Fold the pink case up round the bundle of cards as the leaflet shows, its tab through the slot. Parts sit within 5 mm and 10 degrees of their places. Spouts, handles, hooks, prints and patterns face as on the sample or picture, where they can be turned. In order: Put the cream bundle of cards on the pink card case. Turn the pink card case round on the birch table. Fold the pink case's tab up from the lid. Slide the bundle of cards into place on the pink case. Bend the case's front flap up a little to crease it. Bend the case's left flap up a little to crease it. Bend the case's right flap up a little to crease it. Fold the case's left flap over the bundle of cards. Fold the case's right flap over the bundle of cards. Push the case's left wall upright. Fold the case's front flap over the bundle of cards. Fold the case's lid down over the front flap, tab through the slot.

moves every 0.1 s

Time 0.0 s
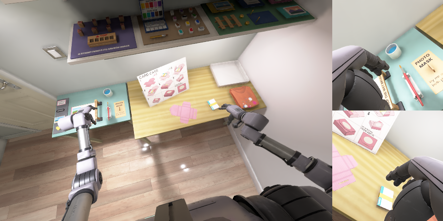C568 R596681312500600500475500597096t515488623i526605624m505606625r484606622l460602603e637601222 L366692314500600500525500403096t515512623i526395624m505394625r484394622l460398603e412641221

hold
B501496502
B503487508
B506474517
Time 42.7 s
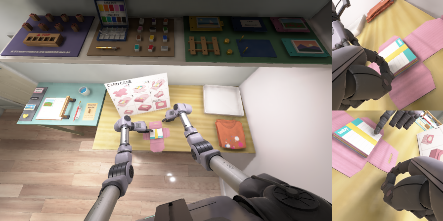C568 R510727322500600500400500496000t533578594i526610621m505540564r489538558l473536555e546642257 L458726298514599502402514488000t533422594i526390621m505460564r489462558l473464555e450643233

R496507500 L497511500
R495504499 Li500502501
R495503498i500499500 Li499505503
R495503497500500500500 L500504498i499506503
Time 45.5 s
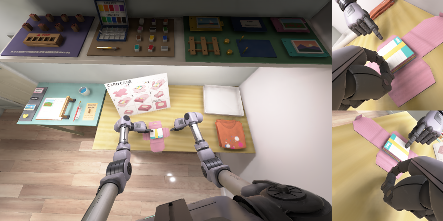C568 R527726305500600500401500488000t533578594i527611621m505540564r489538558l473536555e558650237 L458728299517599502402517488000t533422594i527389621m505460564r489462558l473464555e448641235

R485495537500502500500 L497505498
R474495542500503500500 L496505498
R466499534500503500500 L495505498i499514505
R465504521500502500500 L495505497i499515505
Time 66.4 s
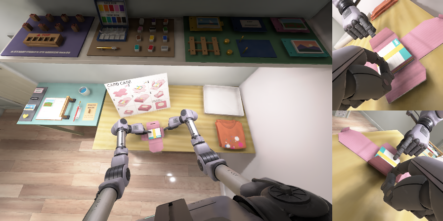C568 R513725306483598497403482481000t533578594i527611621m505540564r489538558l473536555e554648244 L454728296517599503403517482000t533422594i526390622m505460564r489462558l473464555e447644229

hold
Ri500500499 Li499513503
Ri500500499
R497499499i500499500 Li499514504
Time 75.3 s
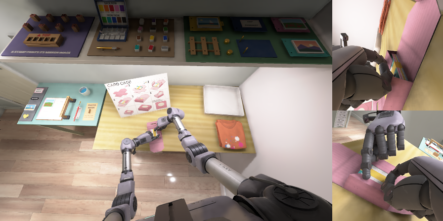C568 R491725304484597484403482485000t533578595i525598624m505540564r489538558l473536555e539642253 L470726292520574564404526500000t532422594i527385619m505460564r489462558l473464555e456651199

R521479521504510501500i501505499 L501507497499500503500t500501502i499507503
R525486532505512502500i501510497 L502506497i499508503
R519495537505512502500i501511497
R510505540505511502500i501507498 Li499509503
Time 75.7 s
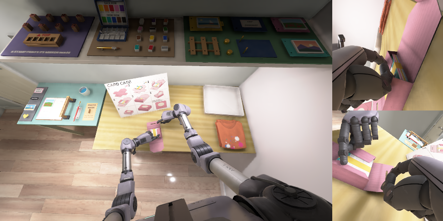C568 R499720319480598493402480500000t533578594i526608622m505540564r489538558l473536555e546644253 L470726292521574564404527500000t532422595i527386620m505460564r489462558l473464555e456651199

R504514536505512503500 Li499510504
R498523517505512503500 Li499511504
R494527499504511502500 Li499511504
R495519492503507501500
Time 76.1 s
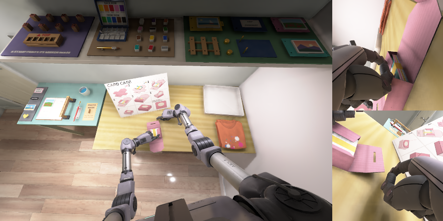C568 R497729325476597502404476515000t533578594i526610621m505540564r489538558l473536555e547641260 L471726292521574564404527500000t532422595i527387620m505460564r489462558l473464555e456651199

Li499512504
hold
Lt501500500i499513504
R500501498
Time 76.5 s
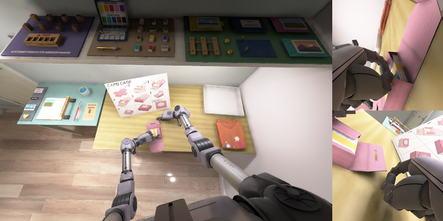C568 R497730325476597504404476515000t533578594i526610621m505540564r489538558l473536555e547641259 L471726292521574564404527500000t533422595i527388621m505460564r489462558l473464555e456651199

Li499513504
Li499513504
R501501498
Lt500500499i499513504
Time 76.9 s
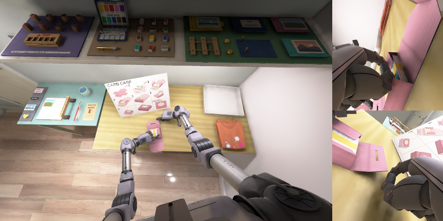C568 R497730324476597504404476515000t533578594i526610621m505540564r489538558l473536555e546642259 L471726292521574564404527500000t533422595i527389621m505460564r489462558l473464555e456651199

hold
Li499513504
Lt499500500i499513504
hold
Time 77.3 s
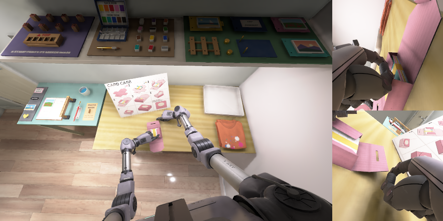C568 R497730324476597504404476515000t533578594i526610621m505540564r489538558l473536555e546642259 L471726292521574564404527501000t533422594i526390621m505460564r489462558l473464555e456651199

Lt499500501i499513504
hold
Lt500501501
hold
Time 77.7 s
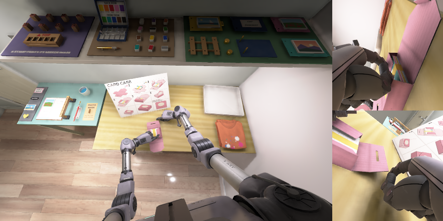C568 R497730324476597504404476515000t533578594i526610621m505540564r489538558l473536555e546642259 L471726292522574564404527501000t532422594i526390622m505460564r489462558l473464555e456651199

Lt501501501
Li499512503
hold
hold
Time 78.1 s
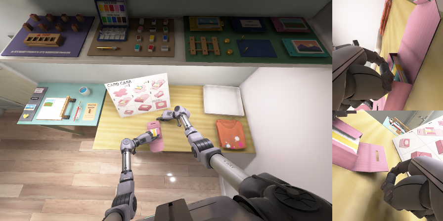C568 R497730324476597504404476515000t533578594i526610621m505540564r489538558l473536555e546642259 L471726292522574563404527501000t533422595i526392622m505460564r489462558l473464555e456651199

hold
R501500500 Li499510503
R504499500500499500500
R522495500500495498500 Li499509503
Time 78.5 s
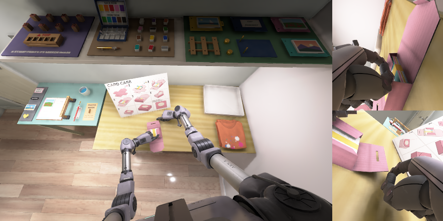C568 R498730324476597504404476514000t533578594i526610621m505540564r489538558l473536555e547642259 L470726292521574563404527501000t533422595i526391622m505460564r489462558l473464555e456651199

R539492497500491496500
R538494480500488495500
R523497461500488495500 Li499509502
R512501449499488495500
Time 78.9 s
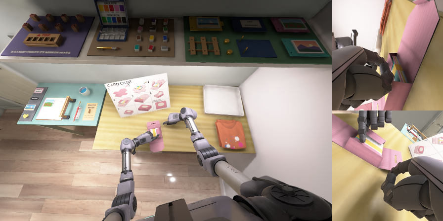C568 R512727314483599501401483498000t533578594i526610621m505540564r489538558l473536555e554647249 L471726292521574564404527501000t533422595i526391622m505460564r489462558l473464555e456651199

R506503450499488496500 Li499508502
R500504457500488496500
R496505467500489495500 Li499509503
R491505481
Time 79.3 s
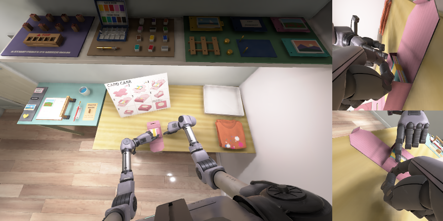C568 R512729297490599498402489481000t533578594i526610621m505540564r489538558l473536555e552649235 L470726292521574564404527500000t533422595i526391621m505460564r489462558l473464555e456651199

R491503493499498499500 Li499508503
R495502498 L502507499
R498501499 L503507499
Ri500502499 L505507499
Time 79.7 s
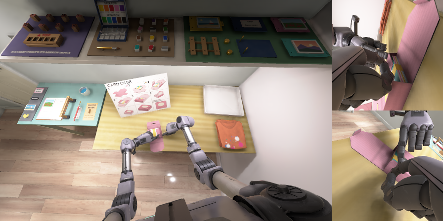C568 R509730296490599498402489481000t533578594i526608622m505540564r489538558l473536555e549649235 L471726292521574564404527501000t533422595i526391622m505460564r489462558l473464555e456651199

L506507499
Ri500504499 L506507500i499507502
L506508500i500505501
L506508500
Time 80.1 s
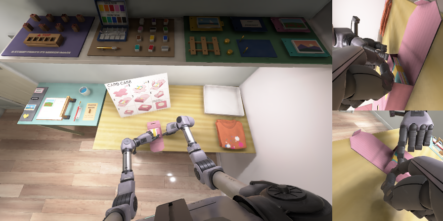C568 R509730296489599498402489481000t533578594i526607623m505540564r489538558l473536555e550649235 L472725292522574563404527501000t533422595i526393622m505460564r489462558l473464555e456651199

Ri501506498 Lt499500500i500503501
Li500504501
Li500504501
Ri501506497 Li500504502
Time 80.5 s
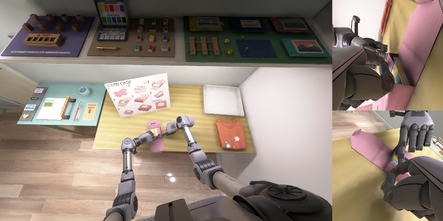C568 R510730296490599498402489481000t533578594i526608622m505540564r489538558l473536555e549649235 L472725292522574564404528501000t532422595i526390621m505460564r489462558l473464555e457651200

Ri501506497 Lt501500500
Ri501507497
hold
R499500499 Li499508503
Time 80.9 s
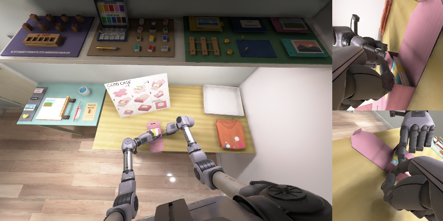C568 R510730296490599498402490481000t533578594i526609621m505540564r489538558l473536555e549649234 L473726293521574564404527500000t533422594i527387620m505460564r489462558l473464555e457651200

Ri501506497
hold
R502498501i501507497 Li499509503
R507495504 Li499510503
R502484512498500501500
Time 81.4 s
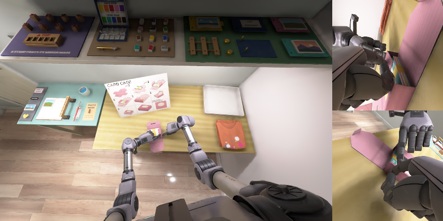C568 R511729297490599498402490481000t533578594i527614619m505540564r489538558l473536555e550649235 L473726293521574564404527500000t533422594i527386620m505460564r489462558l473464555e458651200

R492474519495500501500i500499501 Li499512504
R474479519494500502500i499495502 Li499513504
R460492512493500502500 Li499514504
R460507505493500502500i500496501 Li499514505
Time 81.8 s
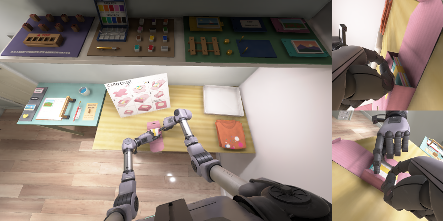C568 R501721304487599490403486482000t533578594i527612620m505540564r489538558l473536555e544646245 L473726293521574564404527500000t533422594i527387620m505460564r489462558l473464555e458651199

R471518501493500502500 Li499514505
R486520499i500499501 Li499514505
R497516500 Li499514504
R503510498
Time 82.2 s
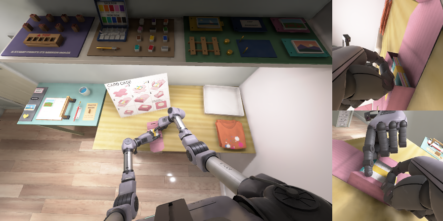C568 R493728304486598483403483483000t533578594i526611621m505540564r489538558l473536555e540641256 L473726292521574564404527500000t533422594i527389621m505460564r489462558l473464555e458651199

R504504498
R504503496 Li499514504
R504502496
R504502496i500496501 Lt499500500
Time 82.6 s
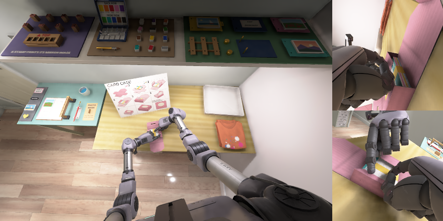C568 R494729304485597483403482483000t533578594i527613620m505540564r489538558l473536555e541642255 L473726292521574564404527500000t533422594i527389621m505460564r489462558l473464555e458651199

R503502497500500499500
Ri499494502 Li499515504
hold
hold
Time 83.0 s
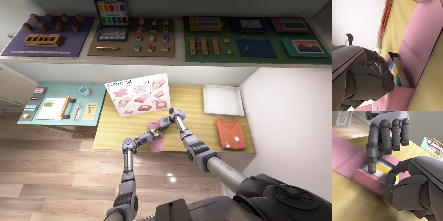C568 R494729304485597483403482483000t533578594i527613620m505540564r489538558l473536555e541642255 L473726292521574564404527500000t532422594i527389621m505460564r489462558l473464555e458651199

R499495497 Lt501500500
R496486498500500499500i499493503
R502481508501504500500i500496502
R514480523503508501500i500501500
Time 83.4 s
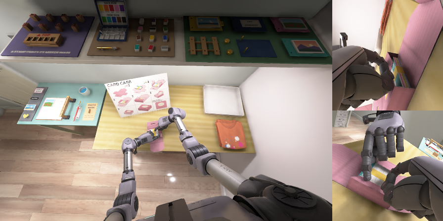C568 R494724305485598484403482485000t533578594i526607623m505540564r489538558l473536555e541643251 L473726292521574564404527500000t533422594i526390621m505460564r489462558l473464555e457651200

R519486533504511502500i500503499 L500507498t500501501
R515494538505512503500
R508505538505512503500i500502499
R503513537505512503500
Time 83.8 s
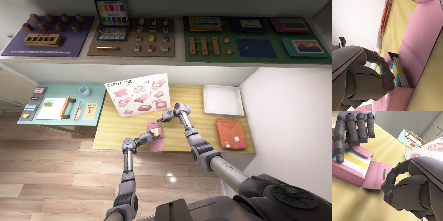C568 R500721321479598494402479501000t533578594i526609622m505540564r489538558l473536555e547642257 L473725292521574564404527500000t533422594i526391622m505460564r489462558l473464555e457651199

R498521520505512502500
R495527501505512502500 Li499513503
R494522491503508501500
Li499512503
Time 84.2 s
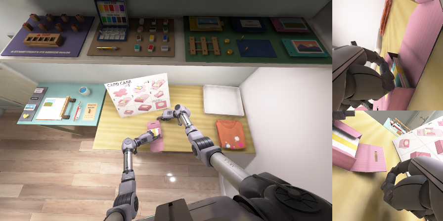C568 R498730325476597502404476515000t533578594i526610621m505540564r489538558l473536555e547641260 L473725292521574564404527500000t533422595i526391621m505460564r489462558l473464555e457651200

R499501500
Li499512504
R501501498
R501502493
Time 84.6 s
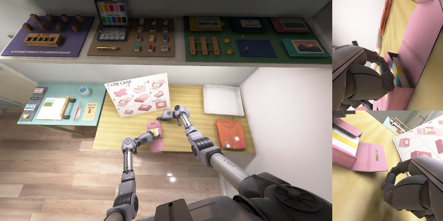C568 R498730325477597503404476515000t533578594i526610621m505540564r489538558l473536555e546641260 L473726292521574564404527500000t533422595i526391622m505460564r489462558l473464555e457651199

R501504487
R502499486 Li499512503
R503490489
R503486488500494500500
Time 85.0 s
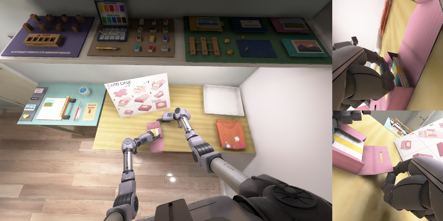C568 R498729321476597504404476515000t533578594i527611621m505540564r489538558l473536555e547645252 L473726292521574564404527500000t533422595i526391622m505460564r489462558l473464555e457651199

R503487490500486500500 Li499511503
R503488491500482500500
R502489490500482500500i500498501
R501491487500484500500
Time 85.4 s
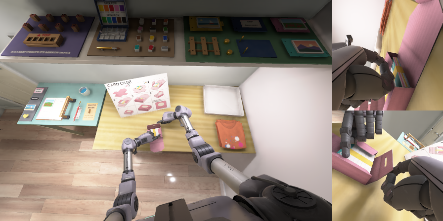C568 R499723317476597499403476493000t533578594i526610621m505540564r489538558l473536555e548644253 L473726292521574564404527500000t533422595i526390621m505460564r489462558l473464555e457651199

R501494486500487500500
R502498485499492500500
R504501485
R505504487500499500500 Lt500499500i499511503
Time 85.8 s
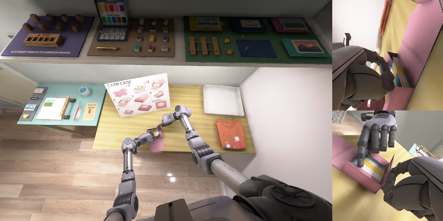C568 R500722311476597496405476481000t533578594i526609622m505540564r489538558l473536555e547645251 L473726292521574564404527500000t533422595i526390621m505460564r489462558l473464555e457651199

R506507489i500501500
R506509493
R506510496
R505509498i500499500 Lt500501500i499511504
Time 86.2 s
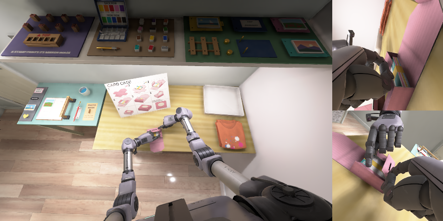C568 R502724309476597496405476481000t533578594i527613621m505540564r489538558l473536555e549646249 L473726292521574564404527500000t533421594i526390621m505460564r489462558l473464555e457651199

R505508500i500499500 L500506498
R504506500i500497501 L501499499
Ri499494502 L502490500i499510503
L499487499495496502500
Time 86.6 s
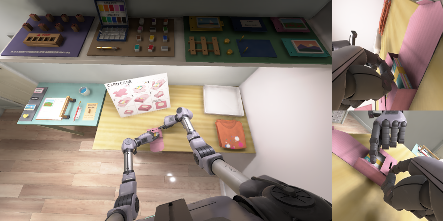C568 R503726309476597495405475481000t533578594i527616619m505540564r489538558l473536555e549645251 L473724292520575563403525500000t533422594i525399625m505460564r489462558l473464555e459651198

L494491496490493500500i500498499
R501502500500500499500i499492503 L491496493486491498500i501493498
L490499493486491497500i501491497
R502503500i499491503 L491501493486491497500
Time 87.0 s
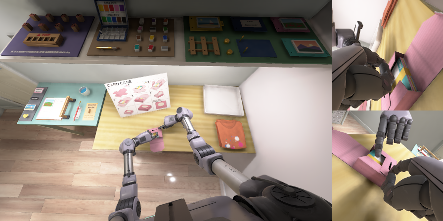C568 R502726309475597495405475481000t533578594i527615619m505540564r489538558l473536555e549645251 L469721290515585551405526484000t533422594i526394623m505460564r489462558l473464555e460651195

L491503492486491497500
Ri499491504 L493502493486491497500i500498499
Ri499491504 L494502494486491498500
R502502500i499490504 L497501496490493499500
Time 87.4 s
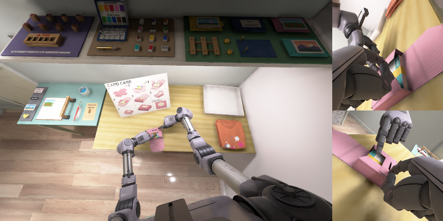C568 R502726309475597495405475481000t533578594i527615619m505540564r489538558l473536555e549645251 L466723286513593534409525466000t533422594i526390621m505460564r489462558l473464555e460651195

Ri499487505 L499501498
Ri499487505
Ri499486505
Ri499485505
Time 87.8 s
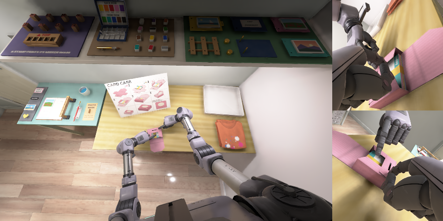C568 R502726309475597495405474481000t533578594i527613620m505540564r489538558l473536555e549645251 L465723285512594531410524463000t533422594i526390621m505460564r489462558l473464555e461651195

L499504504496502500500
Ri498485504 L498509508490503502500
L498510508490502502500
Ri499485504 L500510502494501502500
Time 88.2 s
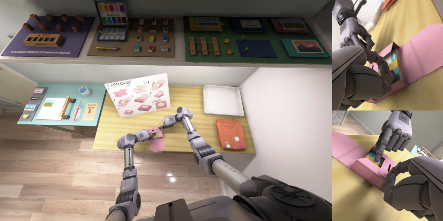C568 R502726309475597495405474481000t533578594i526610621m505540564r489538558l473536555e549645251 L464727287511597520409518463000t533422594i526390621m505460564r489462558l473464555e460651202

L500508497
L503504498
L505503497i500501501
Ri499487504 L505503497
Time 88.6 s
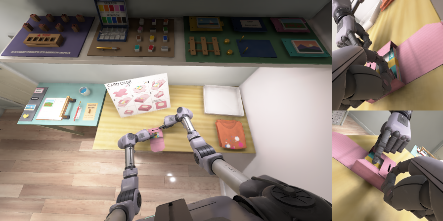C568 R502726309474597495405474481000t533578594i526610621m505540564r489538558l473536555e550645251 L465727287510598519409517463000t532421593i527389621m505460564r489462558l473464555e461651203

L504503497t500501502i500502501
hold
Lt500502502
L502503497
Ri499488504 Lt501502502
L503502497
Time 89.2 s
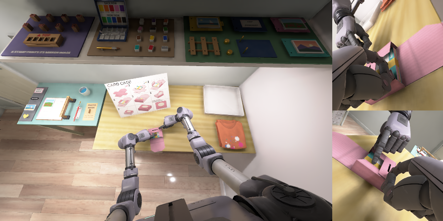C568 R502725309474596495405474481000t533578594i526610621m505540564r489538558l473536555e550645251 L466727287511598519409517463000t532421594i526389621m505460564r489462558l473464555e461651203

L504502496
L504497497i500502500
L504490498
L501488497506499499500i500501500
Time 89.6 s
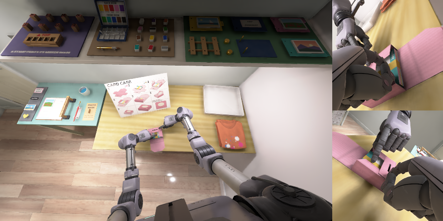C568 R502725309474596495405474481000t533578594i526610622m505540564r489538558l473536555e550645251 L467725286510598519409517463000t533423595i526392621m505460564r489462558l473464555e463651202

L498490494512498497500t500499499i500499500
L497495493510498497500i500498500
hold
Ri499488503 L500500500501500500500
